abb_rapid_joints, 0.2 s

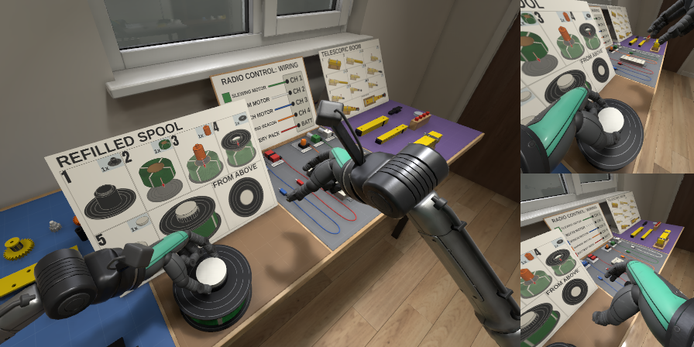R joints 29 31 -22 135 17 -91 87, 504 -115 210, 35 53 -77, 83 -55 0, 72, tips 15 3 124, 24 90 125, 7 90 125, -10 40 66, -21 39 60. L joints 16 56 -32 131 48 -44 56, 410 66 81, -9 -62 -78, -99 16 -2, 33, tips 16 -14 124, 16 -79 125, 6 -45 63, -10 -43 56, -22 -42 51. Torso joints 221. Base. Camera 157 -7 519, 77 -6 -63, -7 -100 1
T_ROB_R: MoveAbsJ [29.4,31.0,-22.3,135.1,16.6,-90.5,86.7], vmax, fine, tool0;
T_ROB_R: g_MoveTo 72.0;
T_ROB_R: Set_thumb [15.3,3.1,124.3];
T_ROB_R: Set_index [23.5,90.2,125.3];
T_ROB_R: Set_middle [6.6,89.9,125.2];
T_ROB_R: Set_ring [-10.0,39.9,65.9];
T_ROB_R: Set_little [-21.5,39.2,59.7];
T_ROB_L: MoveAbsJ [16.1,56.3,-32.3,131.1,47.5,-44.0,56.0], vmax, fine, tool0;
T_ROB_L: g_MoveTo 32.6;
T_ROB_L: Set_thumb [16.3,-14.2,124.4];
T_ROB_L: Set_index [15.5,-78.7,125.5];
T_ROB_L: Set_middle [6.4,-44.8,62.9];
T_ROB_L: Set_ring [-9.8,-42.7,56.0];
T_ROB_L: Set_little [-22.0,-41.8,50.7];
Set_torso [220.6];
Set_base [0.0,0.0,0.0];

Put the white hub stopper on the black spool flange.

T_ROB_R: g_MoveTo 71.8;
T_ROB_R: Set_thumb [15.3,3.4,124.3];
T_ROB_R: Set_index [23.1,90.0,125.2];
T_ROB_R: Set_ring [-10.1,39.9,66.1];
T_ROB_R: Set_little [-21.0,39.2,59.4];
T_ROB_L: MoveAbsJ [16.2,56.3,-32.3,131.1,47.6,-44.1,56.0], vmax, fine, tool0;
T_ROB_L: g_MoveTo 18.7;
T_ROB_L: Set_thumb [16.2,-15.3,124.3];
T_ROB_L: Set_index [15.5,-77.8,125.5];
T_ROB_L: Set_middle [6.4,-44.8,62.8];
T_ROB_L: Set_ring [-10.0,-42.1,55.9];
T_ROB_L: Set_little [-21.7,-41.8,50.6];
Set_base [0.0,0.2,0.0];
